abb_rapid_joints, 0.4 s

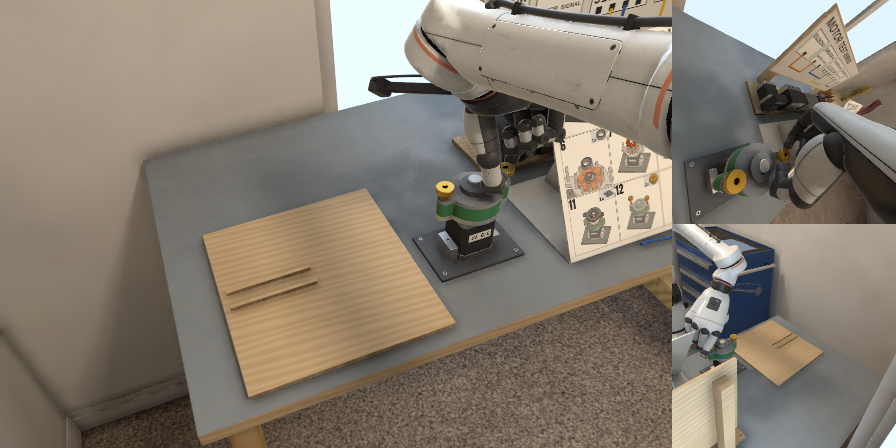R joints 8 2 101 -65 81 40, 541 -203 125, -22 -13 -97, 46 -89 1, 14, tips 24 41 155, 24 92 156, 9 62 95, -14 59 83, -31 58 75. Torso joints 300. Camera 107 315 635, 65 -35 -67, -53 -85 -7
MoveAbsJ [7.7,2.3,101.5,-64.6,81.4,39.9], vmax, fine, tool0;
g_MoveTo 14.4;
Set_thumb [23.8,41.1,154.6];
Set_index [24.4,91.5,156.2];
Set_middle [9.2,62.1,94.8];
Set_ring [-14.0,58.9,82.9];
Set_little [-31.2,58.3,74.7];
Set_torso [300.3];

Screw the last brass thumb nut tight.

MoveAbsJ [13.5,-6.4,110.9,-47.2,54.8,15.9], vmax, fine, tool0;
Set_index [23.9,91.6,156.1];
Set_middle [9.2,62.1,103.8];
Set_ring [-13.9,56.8,93.0];
Set_little [-30.7,56.7,83.1];
